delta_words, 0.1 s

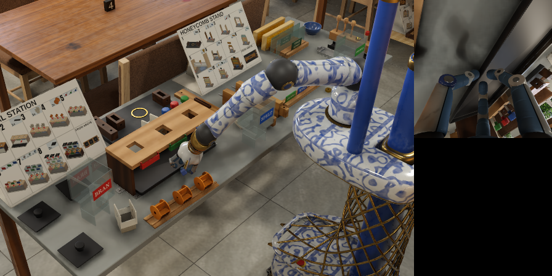R -82 1313 1506, -37 86 35, -62 -51 59, 16, tips 0 -16 147, 14 8 147, -14 8 147. Base. Camera 1342, 1 62 79, 100 -1 0

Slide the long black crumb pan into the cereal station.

R left 4 away 4 tipaway 1 tipleft 1 close 1t500500500i500500500m500500500
